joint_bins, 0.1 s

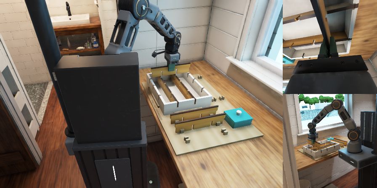R joints 47 22 109 0 49 33, 353 -315 133, 0 0 -100, 98 18 0, 6. Torso joints 514. Base. Camera -661 -101 645, 83 -3 -56, -5 -100 -3

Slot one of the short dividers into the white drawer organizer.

129 132 127 131 129 125 0 128 128 128 128
